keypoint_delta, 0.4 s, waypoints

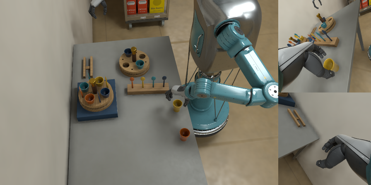R -257 1032 1328, 1 100 0, -90 1 -43, 44, tips 15 17 125, 21 76 126, 5 76 125. L 170 1098 740, 0 100 0, 84 0 -55, 64, tips 15 -7 125, 21 -86 125, 4 -86 125. Base. Camera 1170, -1 81 59, 100 2 0

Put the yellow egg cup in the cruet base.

R500501500504499501495499498t500500500i500500500m500500501 L500525499503500498495500502t500500500i500500500m500500500 B500499500
